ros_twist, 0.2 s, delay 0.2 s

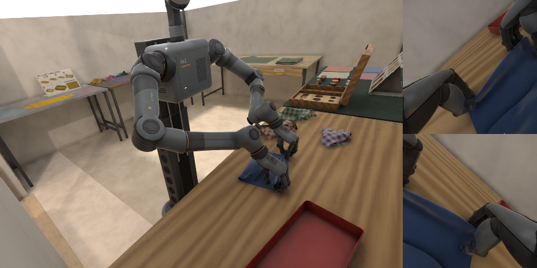R 563 -109 817, 0 1 -100, 100 7 0, 30, tips 16 20 124, 25 67 125, 6 66 124, -15 69 121. L 543 80 827, 5 -1 -100, -99 9 -5, 0, tips 16 -36 124, 24 -50 125, 6 -49 124, -13 -47 121. Base. Camera 749 -716 1379, -58 66 -47, 78 61 -11

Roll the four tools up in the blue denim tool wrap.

right_twist: {linear: {x: 0.000, y: 0.000, z: 0.000}, angular: {x: 0.00, y: 0.00, z: 0.00}}
right_gripper: {position: 0.013}
right_thumb: {thumb_x: 0.001, thumb_y: 0.029, thumb_z: -0.006}
right_index: {index_x: -0.006, index_y: -0.016, index_z: -0.001}
right_middle: {middle_x: 0.000, middle_y: -0.010, middle_z: -0.005}
right_ring: {ring_x: 0.001, ring_y: -0.006, ring_z: -0.001}
left_twist: {linear: {x: 0.000, y: 0.000, z: 0.000}, angular: {x: 0.00, y: 0.00, z: 0.00}}
left_gripper: {position: 0.000}
left_thumb: {thumb_x: 0.000, thumb_y: 0.000, thumb_z: 0.000}
left_index: {index_x: 0.000, index_y: 0.000, index_z: 0.000}
left_middle: {middle_x: 0.000, middle_y: 0.000, middle_z: 0.000}
left_ring: {ring_x: 0.000, ring_y: 0.000, ring_z: 0.000}
cmd_vel: {linear: {x: 0.000, y: 0.000}, angular: {z: 0.00}}
